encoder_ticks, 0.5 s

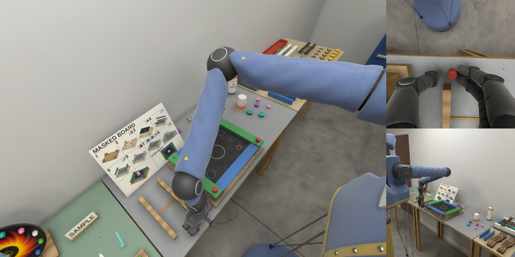R joints 86 9 -117 113 -67 -14 113, 529 79 905, 0 -1 -100, 19 98 -1, 30, tips 0 -27 176, 15 26 178, -15 26 178. Torso joints 890. Base. Camera 375 257 1773, 41 -53 -74, -83 -55 -7
3026,2154,722,3331,1291,1886,3331,30,0,-27,176,15,26,178,-15,26,178,890,0,0,2048

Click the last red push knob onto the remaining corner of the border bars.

3026,2155,722,3332,1291,1886,3331,20,0,-22,176,15,21,178,-15,22,178,890,0,0,2048
